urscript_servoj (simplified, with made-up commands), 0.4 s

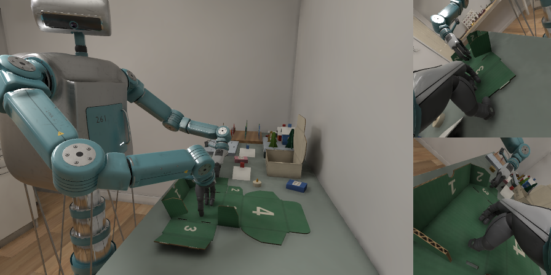R joints 55 21 -66 75 79 -58 -46, 481 -33 17, 1 0 -100, 9 100 0, 53, tips 16 11 124, 21 80 125, 4 79 125. L joints 41 37 -40 68 95 -75 -84, 470 228 0, 0 -14 -99, 0 99 -14, 27, tips 17 -18 106, 16 -76 108, 6 -44 74. Torso joints 368. Base. Camera 627 -704 412, -20 95 -23, 98 21 1
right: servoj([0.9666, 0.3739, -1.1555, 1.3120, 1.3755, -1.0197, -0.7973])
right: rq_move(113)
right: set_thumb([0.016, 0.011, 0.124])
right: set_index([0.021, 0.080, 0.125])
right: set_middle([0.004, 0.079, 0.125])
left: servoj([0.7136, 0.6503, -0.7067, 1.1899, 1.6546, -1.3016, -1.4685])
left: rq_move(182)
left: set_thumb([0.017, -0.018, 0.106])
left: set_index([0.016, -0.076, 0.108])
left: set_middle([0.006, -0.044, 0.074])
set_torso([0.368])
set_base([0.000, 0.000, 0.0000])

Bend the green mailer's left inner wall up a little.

right: servoj([0.9450, 0.3692, -1.1599, 1.2792, 1.3798, -1.0033, -0.8348])
right: rq_move(152)
right: set_thumb([0.015, 0.019, 0.124])
right: set_index([0.021, 0.076, 0.125])
left: servoj([0.7215, 0.6394, -0.7125, 1.2114, 1.6424, -1.2997, -1.4336])
left: rq_move(183)
left: set_thumb([0.016, -0.018, 0.106])
left: set_index([0.016, -0.077, 0.108])
left: set_middle([0.006, -0.043, 0.073])
set_torso([0.367])
set_base([0.000, 0.000, -0.0001])
